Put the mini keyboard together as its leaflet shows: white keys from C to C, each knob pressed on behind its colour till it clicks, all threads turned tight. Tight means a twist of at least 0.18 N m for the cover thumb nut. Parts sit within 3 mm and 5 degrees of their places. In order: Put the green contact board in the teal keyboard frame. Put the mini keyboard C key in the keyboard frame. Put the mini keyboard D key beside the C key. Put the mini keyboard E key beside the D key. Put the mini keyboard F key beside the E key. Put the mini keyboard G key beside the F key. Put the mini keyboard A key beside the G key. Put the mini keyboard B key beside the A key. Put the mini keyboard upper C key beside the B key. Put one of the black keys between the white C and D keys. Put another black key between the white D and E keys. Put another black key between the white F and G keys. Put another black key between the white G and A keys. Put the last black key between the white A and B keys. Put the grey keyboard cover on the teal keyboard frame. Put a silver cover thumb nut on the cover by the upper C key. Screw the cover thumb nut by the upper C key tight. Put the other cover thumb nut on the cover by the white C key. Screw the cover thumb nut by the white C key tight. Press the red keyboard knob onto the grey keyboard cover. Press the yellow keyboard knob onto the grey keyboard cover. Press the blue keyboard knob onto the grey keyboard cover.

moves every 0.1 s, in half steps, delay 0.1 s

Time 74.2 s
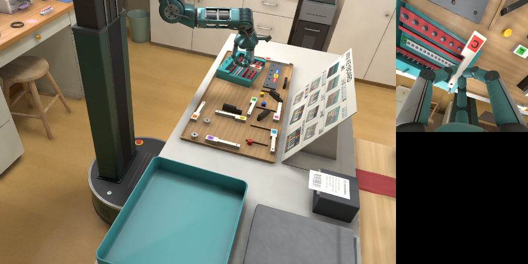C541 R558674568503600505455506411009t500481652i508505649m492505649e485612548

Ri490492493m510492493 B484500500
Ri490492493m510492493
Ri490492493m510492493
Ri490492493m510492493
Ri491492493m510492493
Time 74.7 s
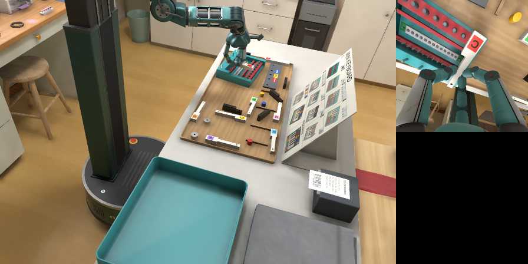C541 R553675570503600506455506411009t500481652i508505649m492505649e477612550

Ri491492493m509492493
Ri491492493m509492493
Ri491492494m509492494
Ri491492494m509492494
Ri491492493m509492493
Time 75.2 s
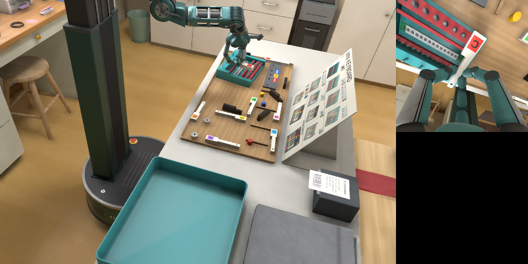C541 R552675570503600505455506411008t500481652i508505649m492505649e477611550

Ri491492493m509492493
R500506500i491492493m509492493
R500520500i491492493m509492493
R504528499500498500500i491492493m509492493
R506532498i491492493m509492493
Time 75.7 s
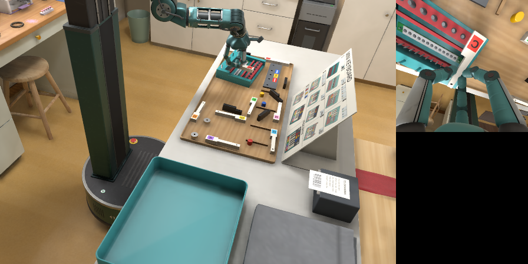C541 R553678570503600505456506411008t500481653i508505649m492505649e478611550

R503528497i491492493m509492493
R500520500i491491493m509492493
R500510500i491491493m509492493
Ri491491493m509492493
Ri491491493m509491493
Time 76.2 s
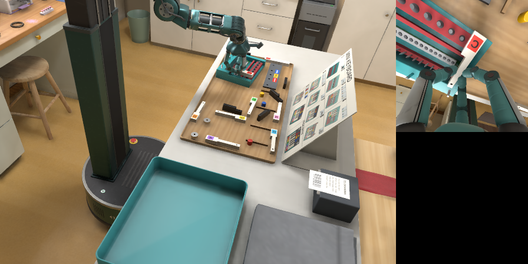C541 R553683569503600506456506410008t500481653i508505649m492505649e480611549

Ri491491493m509491493
Rt500519490i491491493m508491493
Rt500510496i496495497m504496497
Rt500499500i499500500m501500500
Ri501501500m499500500
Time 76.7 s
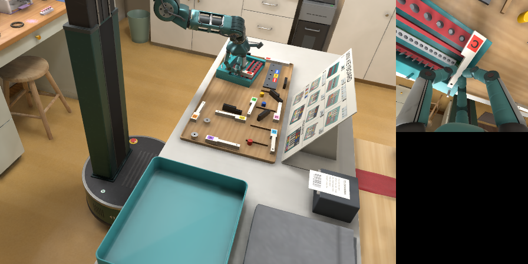C541 R553683569503600506456506410009t500480653i508505649m492505649e480611549

Rt500499499i502501500m498501500
Rt500499499i502501500m498501500
Rt500498499i503502500m497502500
Rt500498500m497502500
Ri504502500m496502500
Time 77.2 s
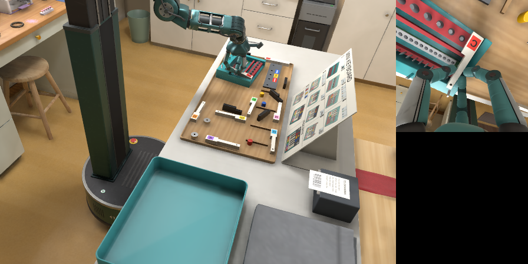C541 R553683569503600506456506410017t500477652i511507649m489506649e480611549

Rt500501500i505503502m494503502
Rt500501500i506503503m494503503
Ri505503503m495503503
hold
Ri502501501m497502501
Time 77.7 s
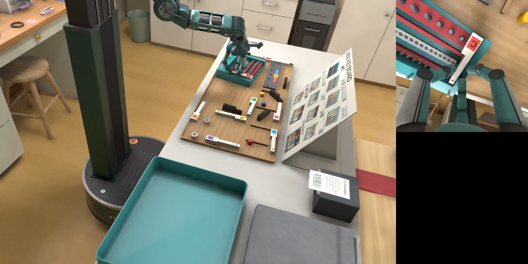C541 R553683569503600506456506410026t500477652i518511652m483510651e480611549

R496488495498502501500t500498500i504502500m494503501
R491466489498508501500m493504501
R477460465500526500500t500498500m497502501
R452474428498550501500
R434488402497566503500
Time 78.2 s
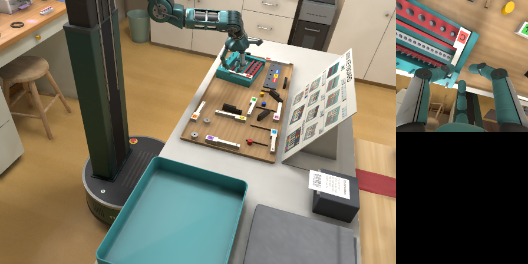C541 R548676561503600504439505421035t500475652i522513652m477513653e470613548

R429496393497574503500
R428500391498576504500
R430502392498576504500
R430502392497576503500
R429502390498578504500
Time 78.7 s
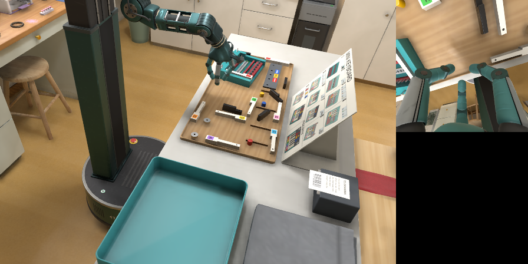C541 R531676534503600502404503473035t500475652i522513652m477513653e452614551

R431504396498574504500
R438508404497566505500
R452520428498550504500
R473534457497528503500
R488534482497512503500
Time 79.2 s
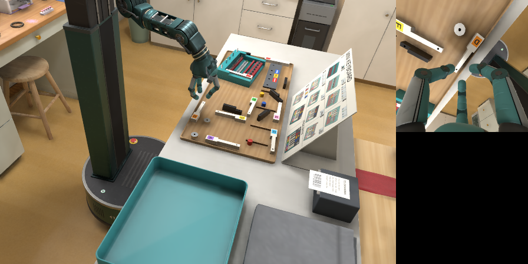C541 R515679511501600501405500531035t500475652i522513652m478513653e447613556

hold
R499504498
hold
R500500500
R500508503
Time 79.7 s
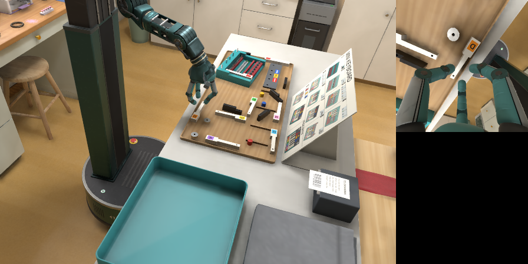C541 R514682509500600500406500533035t500475652i522513652m478513653e448613556

R497524505500502500500
R497536505
R498540504
R500534500
R499524498
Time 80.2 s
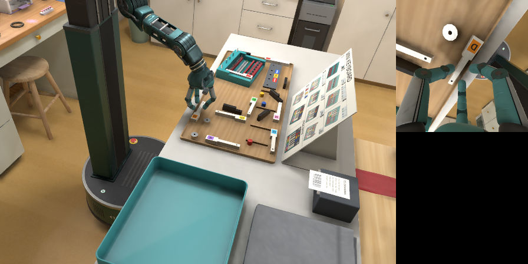C541 R514690510500600500406500534035t500475652i522513652m478513653e448613556

R500512500
R500506500
hold
hold
Rt500505500i496498500m504497500
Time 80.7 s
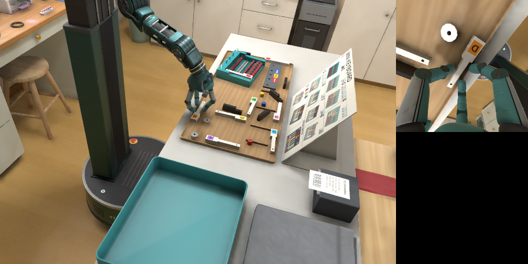C541 R514691510500600500406500534034t500475652i522513652m478513652e449613555

Rt500511500i491495500m509495500
Rt500504500i498499500m503498500
Rt500505498i494496498m507496498
Rt500510495i487493493m514492493
Rt500516492i481489489m521488489
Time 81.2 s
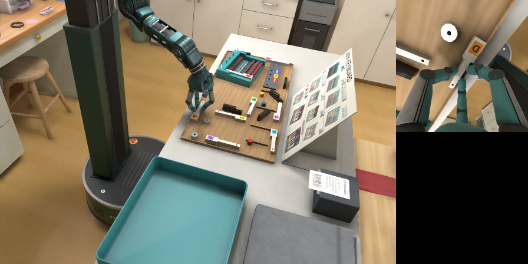C541 R514692510500600500406500534020t500483652i515509651m484509651e449614555

Ri484491491m517490491
hold
Ri489493493m511493493
Ri490494494
hold
R500490500
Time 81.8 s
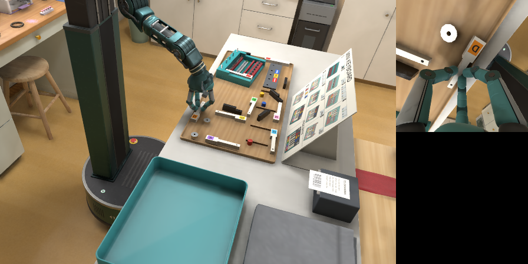C541 R514692510500600500406500534009t500482652i509505648m491505649e449614555

R500468500i491493494m510493494
R502440506500498500500i490494493m511494493
R504418517500490500500
R513426541500474500500
R523458576501452504500
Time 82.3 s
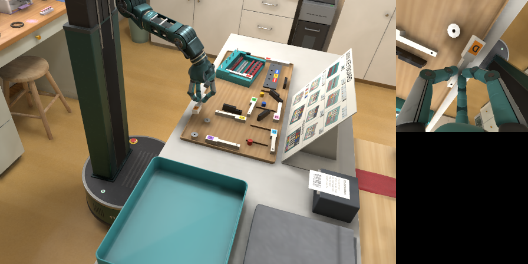C541 R515678513500600500404500529008t500482652i508505648m492505649e445613558

R534484599501438504500
R537498606501432504500
R536502608501432504500
R536502608501432504500
R537500609503432503500
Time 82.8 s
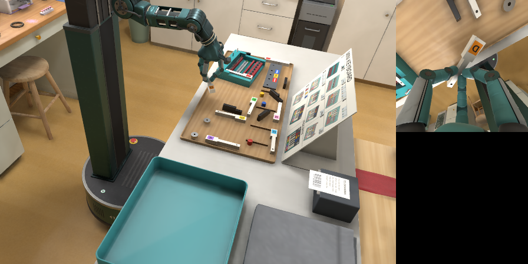C541 R523674540496600497405496470008t500482652i508505648m492505649e445613552

R536500608503432503500
R535500603500434503500
R531502596500440503500
R526502580501452502500
R521500560501464502500
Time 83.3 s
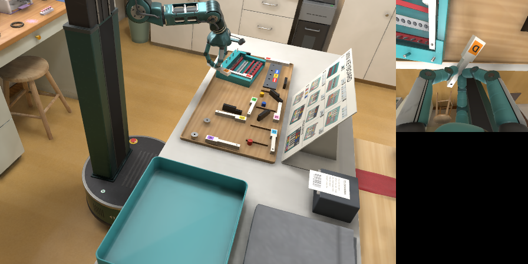C541 R532674567496600493438492422008t500482652i508505648m492505649e459614550

R513498538501476502500
hold
R500500503
R500500500502500499500
hold
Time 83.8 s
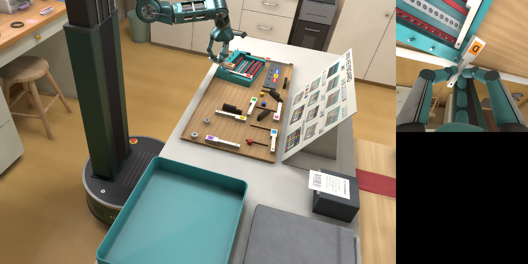C541 R534674574496600493450492414007t500482652i508504648m492505649e463614550

hold
B504500502
B516500507
R502502499 B532500513
B544501518
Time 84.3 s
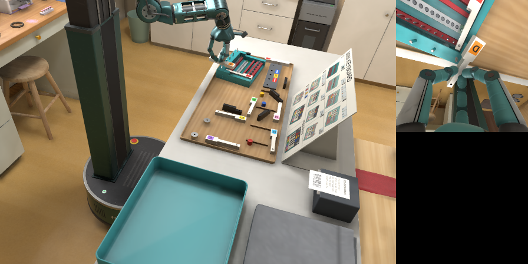C541 R536674574497600493451492413007t500482652i508504648m492505649e465614550

B547501520
B543501517
B532500512
B516500506
hold
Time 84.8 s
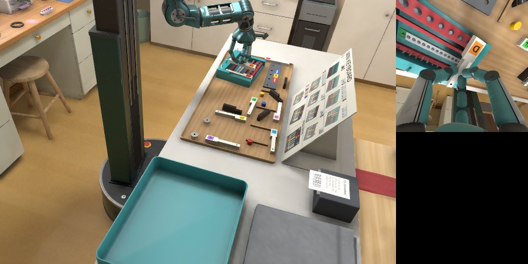C541 R559675575496600493457492410007t500482652i507504648m492505649e488614547

hold
hold
hold
hold
hold
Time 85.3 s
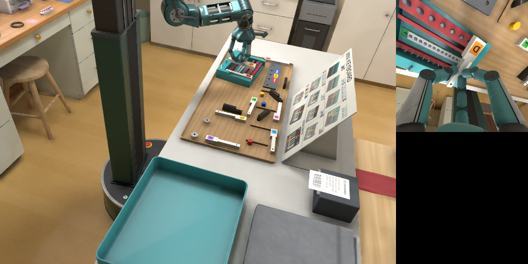C541 R558674575497600493457492410007t500482652i507504648m492505649e488614547

hold
hold
R497510503493498503500
R501522504483496508500
R505524506480496511500
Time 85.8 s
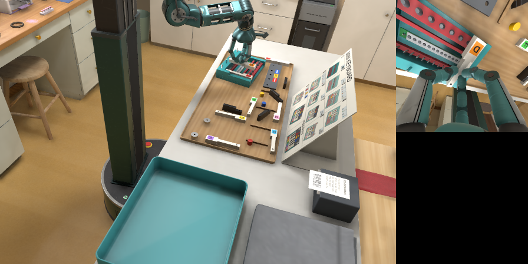C541 R557676576495599489458488410007t500483652i507504648m492505649e491614548

R504524505483498511500
R500520503489498506500
R498516501
R497522500
R499528498
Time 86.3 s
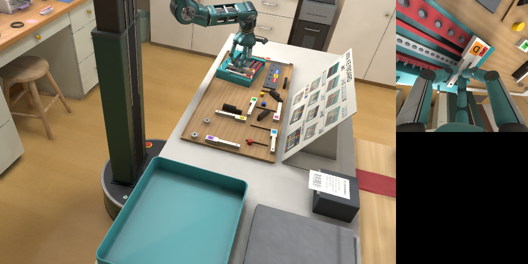C541 R558681576489597478461476411007t500482652i507504648m492505649e495613550

R497520500
hold
hold
hold
Rt500508497i495497498m505497497
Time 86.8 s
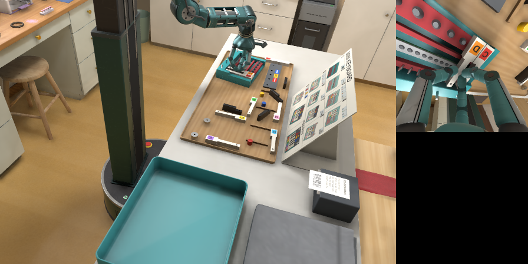C541 R558685576489597478461476411007t500482652i507504648m493504648e496613550

Rt500501500i499500500m499500500
Rt500499500i501501500
R498502501t500499500i502501500m498501500
Rt500498499i502501499m498501500
Rt500497499i502501499m497502500
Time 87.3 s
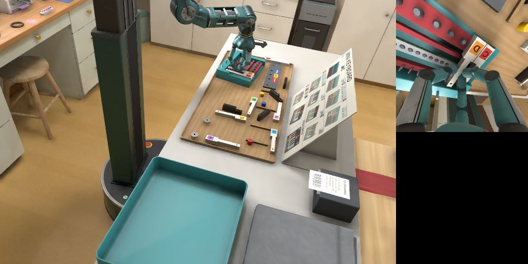C541 R557685576489597478461476411010t500480652i509505648m491505648e496613550

Ri502501500
Rt500499500i504502501m496502501
Rt500500501i506503503m494503502
Ri507504504m494504503
Rm494503503
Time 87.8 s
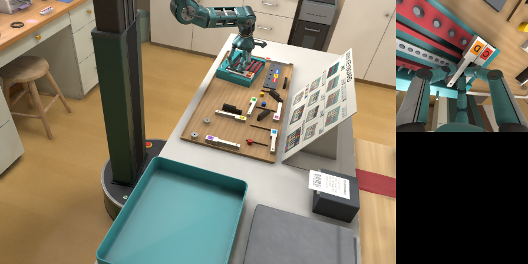C541 R557685576489597478461476411018t500478652i513507649m487508649e496613550

Ri504502502
hold
R500498500m497502501
R500488500
R500474497
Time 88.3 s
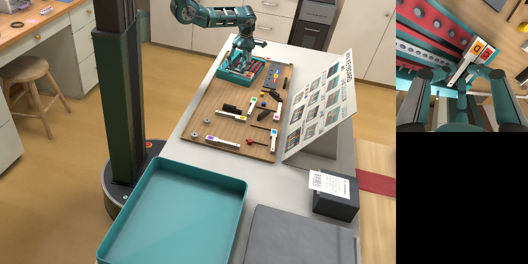C541 R557684576490597478461476411028t500478652i519511652m481511652e495613550

R497462490
R494458474502500499500i501501500
R487470439504498499500
R480484405507494497500
R476494388509494495500
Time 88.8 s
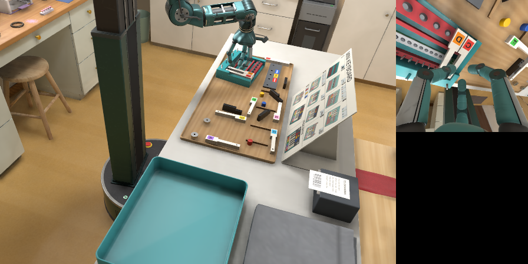C541 R555676563492598482462480410029t500478653i520511652m480512652e488614546

R473498383507494497500
R474500385507494497500
R477502385507494497500
R475502384507494497500
R477502382509494498500
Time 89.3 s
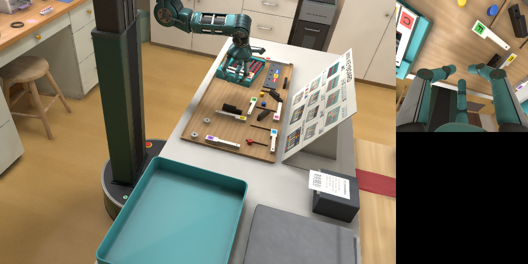C541 R548675532497600491467491406029t500478652i520511652m480512652e483614545

R477502382509494498500
R475502384506494498500
R477508392506494498500
R482514411506494501500
R489526445
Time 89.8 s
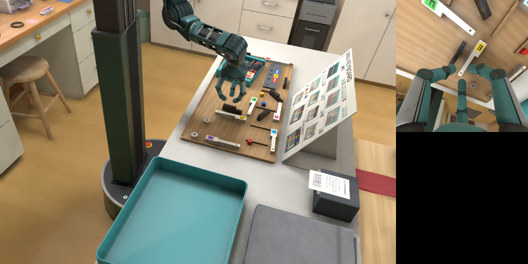C541 R542677503501600500472500404029t500478652i520511652m480512652e492613534

R495534475500498500500
R499522493
R499506498498500501500
hold
hold
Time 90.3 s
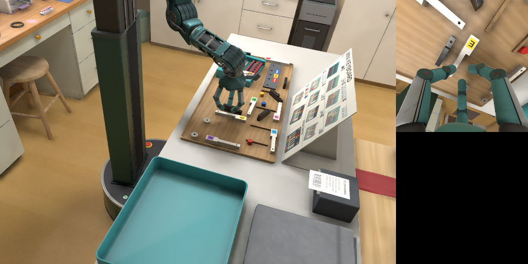C541 R541682500500600500473500404029t500478652i520511652m480512652e494612532

R501512504500502500500t500499500
R499524508
R496532508
R498534504
R500526500
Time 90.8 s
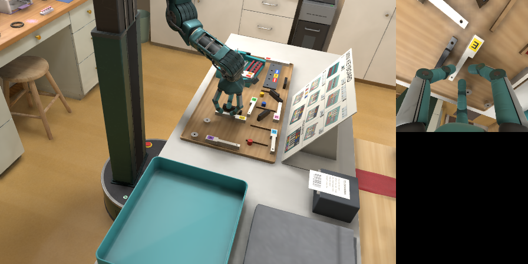C541 R541687501500600500472500404030t500477653i520511652m480512652e494612532

R500518497
R497510487
R495504481
R496504488
R500506500498500501500
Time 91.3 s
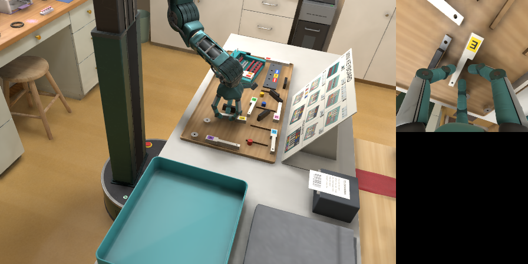C541 R540691499500600500472500404030t500477653i520511652m480512652e495612530

R501508504
R500508503
R500506500
hold
hold
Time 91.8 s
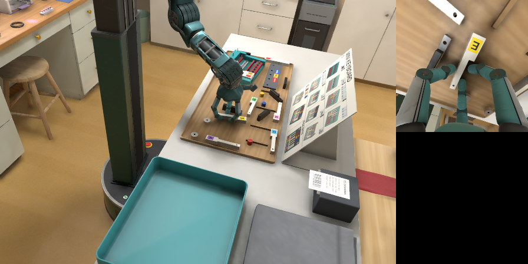C541 R540693499500600500472500404030t500477653i520511652m480512652e496611529

hold
Rt500503500i498499500m502499500
Rt500505500i496498500m504498500
Rt500505500m504498500
Rt500505500i496498500m504497500
Rt500505500i496498500m505497500
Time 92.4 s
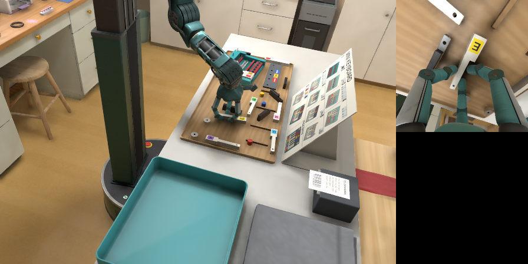C541 R540693499500600500472500404022t500481653i516510652m483510653e496611529

Rt500501499i498499500m502499499
Rt500506497i493496497m508496496
Rt500512494i487492492m514492491
Rt500517492i482490489m518490489
Rt500517491i485491491m514492492
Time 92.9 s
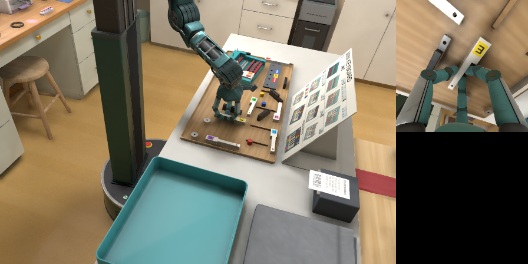C541 R540693499500600500472500404012t500482653i511506650m490506650e496611529

Ri489493493m511493494
Ri490493493m509494494
Ri491493493m509493494
R500494500i491492493m508493494
R500472500i491492494m508493495
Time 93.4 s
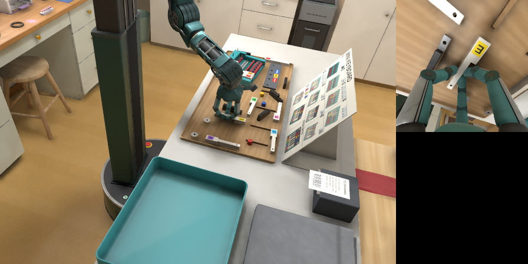C541 R540693499500600500472500404010t500482653i509505649m491505649e495611529

R501448504i491492494m508492495
R504426517500502500500i492491494m507492495
R509420539i492491494m507492495
R518444573503504500500i492490494m507491495
R526478605504506499500i493490494m506491495
